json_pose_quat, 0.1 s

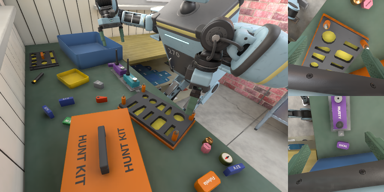R 407 -257 170, -7 28 -96, 99 14 -3, 110. L 382 314 139, -1 1 -100, 87 49 0, 110. Base. Camera 728 496 419, -48 -62 -62, -83 56 7
{"right": {"position": [0.407, -0.257, 0.170], "rotation": [0.117, -0.651, -0.745, -0.084], "gripper": 0.110}, "left": {"position": [0.382, 0.314, 0.139], "rotation": [0.006, -0.504, -0.864, -0.003], "gripper": 0.110}, "base": [0.000, 0.000, 0.000]}

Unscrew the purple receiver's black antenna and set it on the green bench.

{"right": {"position": [0.409, -0.244, 0.175], "rotation": [0.094, -0.668, -0.736, -0.059]}, "left": {"position": [0.382, 0.314, 0.138]}}
